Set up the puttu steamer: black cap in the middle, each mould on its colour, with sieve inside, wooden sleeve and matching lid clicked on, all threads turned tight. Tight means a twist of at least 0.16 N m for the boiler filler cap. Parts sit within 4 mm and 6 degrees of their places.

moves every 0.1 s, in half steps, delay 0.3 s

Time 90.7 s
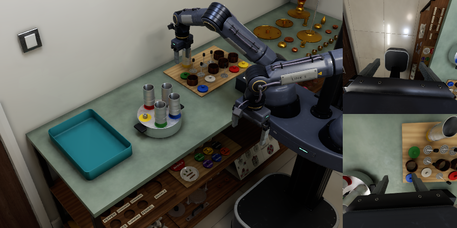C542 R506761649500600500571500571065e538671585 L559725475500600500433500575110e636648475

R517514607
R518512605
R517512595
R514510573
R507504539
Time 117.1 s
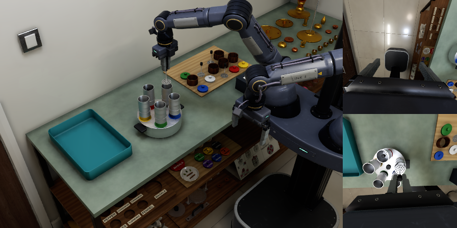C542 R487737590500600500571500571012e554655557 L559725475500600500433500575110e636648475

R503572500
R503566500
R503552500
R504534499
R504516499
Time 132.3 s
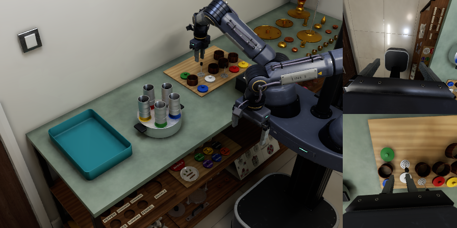C542 R530774669500600500571500571031e542675603 L559725475500600500433500575110e636648475

hold
hold
hold
R504518499
R504538499
R501542499
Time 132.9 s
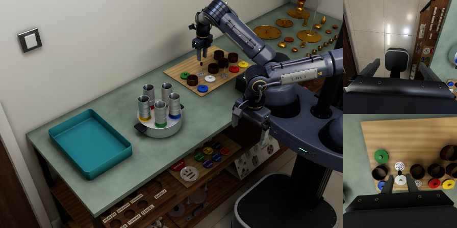C542 R533775672500600500571500571034e542676606 L559725475500600500433500575110e635648475

R503532500
R503516500
hold
hold
R503498500500500500466
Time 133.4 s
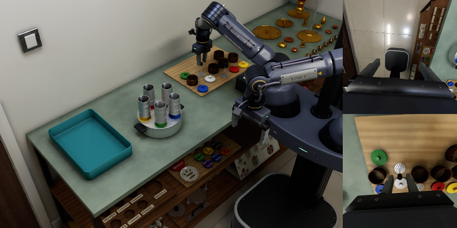C542 R533783672500600500571500571034e540681608 L559725475500600500433500575110e635648475

hold
hold
hold
hold
hold
R501494499
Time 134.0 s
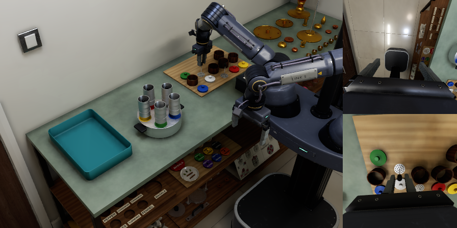C542 R533784672500600500571500570019e540681608 L559725475500600500433500575110e636648475

R501470499
R503442497
R499418490
R494410476
R483422448e519446446
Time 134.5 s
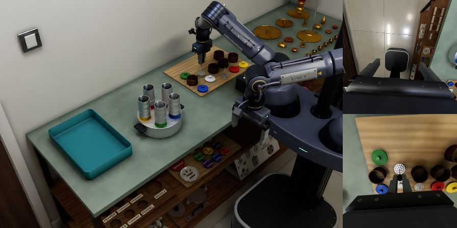C542 R533780672500600500571500571012e540680607 L559725475500600500433500575110e635648475

R475444423
R470460412
R469464410
R468462406
R470464409
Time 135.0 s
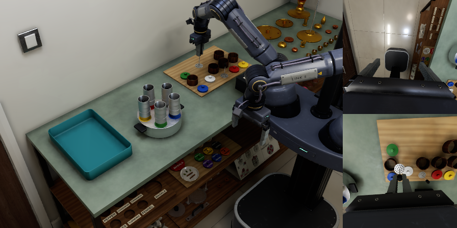C542 R528761659500600500571500570012e547665595 L559725475500600500433500575110e635648475

R468464406
R467464409e537470457
R467462409
R468462406
R469462405
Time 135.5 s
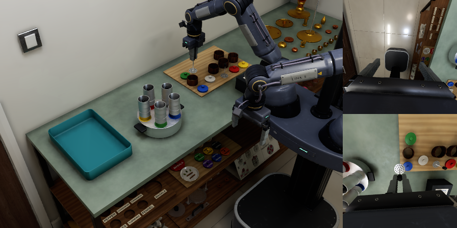C542 R519751634500600500571500570012e557652581 L559725475500600500433500575110e635648475

R469464407
R468464406
R468464406e510496457
R468468403
R468476403
